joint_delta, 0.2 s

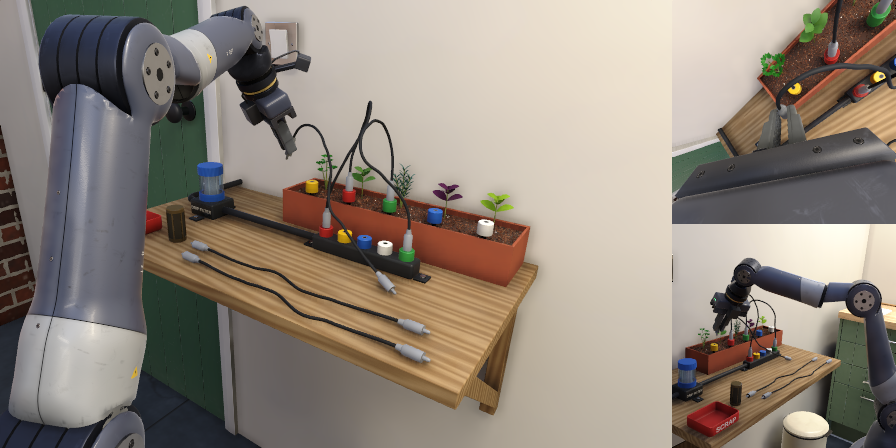R joints -25 29 50 -15 75 51, 612 199 1018, 51 -4 -86, -38 -91 -18, 12. Torso joints 284. Base. Camera -72 -377 1210, 77 52 -37, 57 -82 4

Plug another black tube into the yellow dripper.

R499480593411367442488
